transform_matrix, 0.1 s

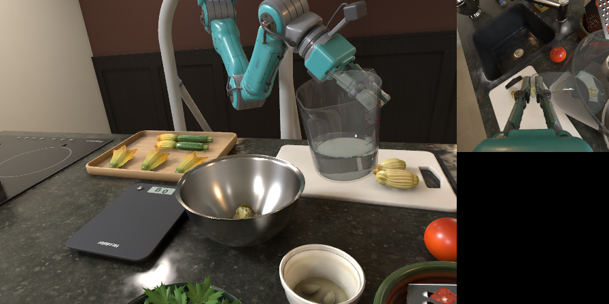R 989 527 1092, 28 71 -65, 84 -51 -19, 8. Camera 1556 469 1243, -86 -33 -40, -32 94 -10
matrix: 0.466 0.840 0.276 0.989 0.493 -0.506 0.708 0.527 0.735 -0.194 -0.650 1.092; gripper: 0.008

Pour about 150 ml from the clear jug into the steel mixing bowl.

matrix: 0.570 0.755 0.323 0.990 0.387 -0.594 0.705 0.520 0.724 -0.277 -0.631 1.103; gripper: 0.000
